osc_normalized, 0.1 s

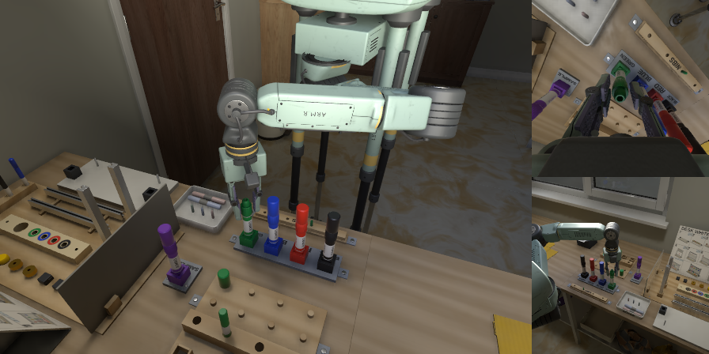R 629 23 870, 0 0 -100, -78 63 0, 32. Base. Camera 1020 357 1355, -64 -46 -62, -57 82 -2

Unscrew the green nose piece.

[-0.003, 0.001, -0.004, -0.001, 0.000, -0.351, 0.46, 0.000, 0.000, 0.000]
